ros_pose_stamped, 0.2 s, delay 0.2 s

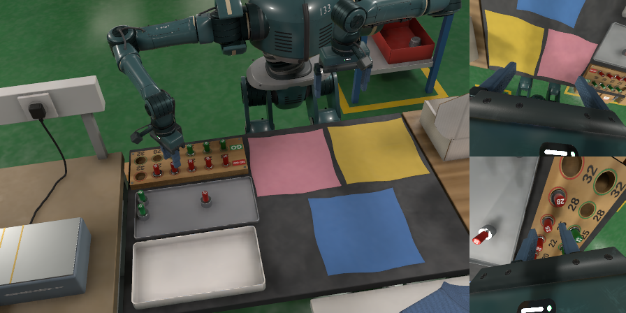R 337 -448 79, 0 0 -100, -83 -55 0, 40. L 416 23 315, 0 0 -100, 0 -100 0, 110. Base. Camera 1358 -334 1097, -70 5 -72, 15 99 -7
right_pose: {position: {x: 0.3369, y: -0.4483, z: 0.0790}, orientation: {x: 0.881, y: -0.474, z: -0.001, w: 0.002}}
right_gripper: {position: 0.0401}
left_pose: {position: {x: 0.4157, y: 0.0226, z: 0.3145}, orientation: {x: 1.000, y: 0.000, z: 0.000, w: 0.000}}
left_gripper: {position: 0.1100}
base: {forward: 0.0000, left: 0.0000, turn_left: 0.000}

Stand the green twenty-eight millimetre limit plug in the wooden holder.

right_pose: {position: {x: 0.3716, y: -0.4862, z: 0.0990}, orientation: {x: 0.902, y: -0.432, z: -0.001, w: 0.002}}
base: {forward: -0.0001, left: 0.0000, turn_left: 0.000}
